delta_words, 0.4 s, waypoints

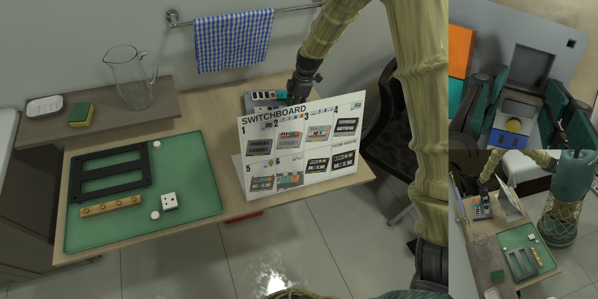R 280 732 713, -1 100 -1, 5 -1 -100, 46. Base. Camera 800, 0 82 57, 100 0 0

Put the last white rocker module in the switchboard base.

R down 11 tipaway 0 close 12 B500500500
